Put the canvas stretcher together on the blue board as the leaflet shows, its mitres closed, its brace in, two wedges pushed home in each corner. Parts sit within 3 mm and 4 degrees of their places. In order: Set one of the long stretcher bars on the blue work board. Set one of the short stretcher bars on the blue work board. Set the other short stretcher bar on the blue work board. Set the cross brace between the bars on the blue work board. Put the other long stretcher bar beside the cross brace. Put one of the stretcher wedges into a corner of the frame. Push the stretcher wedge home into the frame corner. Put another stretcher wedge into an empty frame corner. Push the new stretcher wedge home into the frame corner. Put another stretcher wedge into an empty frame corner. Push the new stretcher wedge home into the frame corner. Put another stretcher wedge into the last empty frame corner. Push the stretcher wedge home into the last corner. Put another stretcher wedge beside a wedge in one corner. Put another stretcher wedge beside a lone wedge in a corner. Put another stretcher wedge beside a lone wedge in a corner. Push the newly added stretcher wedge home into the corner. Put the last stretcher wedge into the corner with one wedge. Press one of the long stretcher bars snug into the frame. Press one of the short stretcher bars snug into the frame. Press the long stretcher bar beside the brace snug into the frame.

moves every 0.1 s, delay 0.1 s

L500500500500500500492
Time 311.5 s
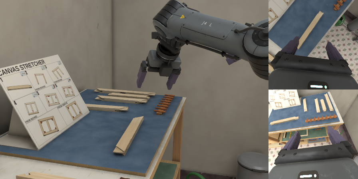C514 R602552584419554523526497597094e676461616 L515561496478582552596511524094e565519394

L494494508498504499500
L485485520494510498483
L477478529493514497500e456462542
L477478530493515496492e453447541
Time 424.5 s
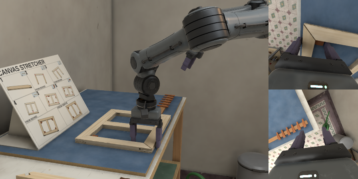C514 R570576662464590523552500585060e663495670 L510614497501600500404501529079e543512440

hold
L500485500
L500470502500501501495
L502465511501505502500
L505469522503509504485
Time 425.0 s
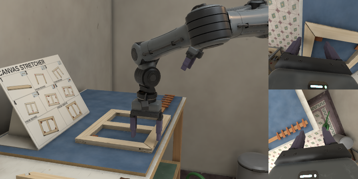C514 R570576662464590522552500585060e663495670 L510604498499600501405499532076e544510438

L509480537504514507500
L512491548504519509491e488496515
L513496553504521511500e486498521
L512496553504521511492e485499525
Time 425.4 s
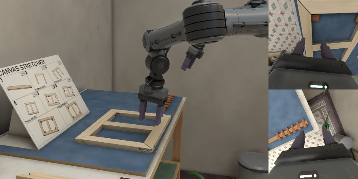C514 R570575662464590523552500585060e663495670 L515598518486599509418484555055e540509444

L513497552503521510500e483499529
L514497552501521510494e481499536
L514498551499521508500e480499542
L515499551498520506495e482498548
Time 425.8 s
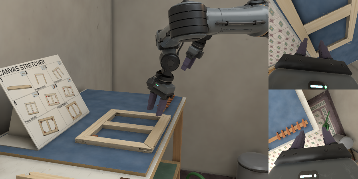C514 R570575662464590523552500585060e663495670 L521597541477596516443473578041e532508460

L515499551496520504500
L515499550494520502500
L515500551493520501500
L516501550493520499497
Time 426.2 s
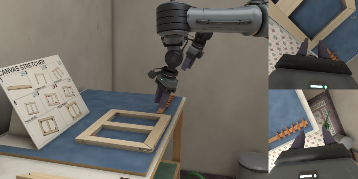C514 R570575662464590523552500585060e663495670 L527597560477596516467477592036e527507478

L517501549492521497500e502495559
L517501549492521495500
L517501550492521494500
L518502548492521493500e517489560
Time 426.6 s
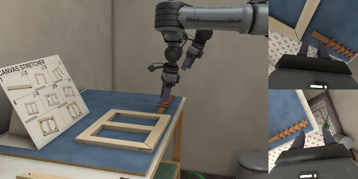C514 R570576662464590523553500585060e663495670 L535597585488599508501492600033e530506512

L517501543493519493500e521487556
L513500537494515494500e522491548
L509501525496511495500e517494532
L505499515498507497500e512494520
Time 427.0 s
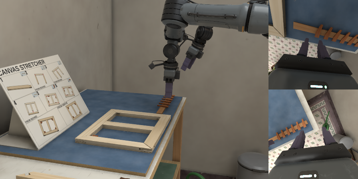C514 R570575662464590523552500585060e663495670 L542598601499600501525500597033e539501532

L502500506e505497508
Le502498503
hold
hold
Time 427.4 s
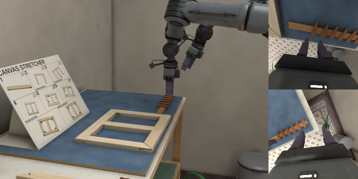C514 R570575662464590523552500585060e663495670 L542598603500600500527500596033e540501535

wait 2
L499500500
L499501499
L499501499
hold
